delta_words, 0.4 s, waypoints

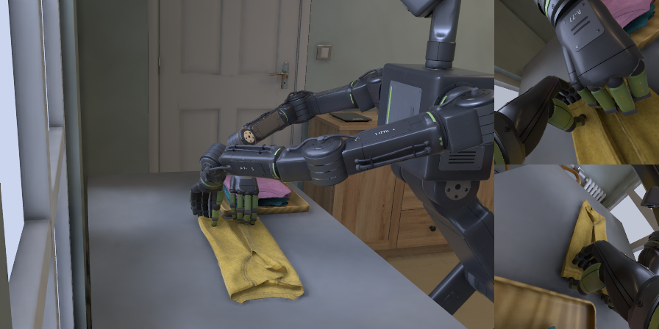R 29 535 1381, 1 100 -7, 11 -7 -99, 30, tips 15 26 124, 21 71 125, 4 71 125, -13 69 121, -27 71 110. L -71 535 1362, 1 100 1, 27 1 -96, 34, tips 15 -23 124, 21 -71 125, 4 -71 125, -13 -70 122, -28 -72 109. Base. Camera 1331, 1 27 96, 100 -4 0

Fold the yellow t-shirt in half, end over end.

R right 1 down 3 near 6 tipaway 0 close 19t501513497i500491498m500495499r500496500l500495500 L right 1 down 3 near 5 tipaway 0 close 20t501486497i500507498m499505499r500503500l500503500 B500500500
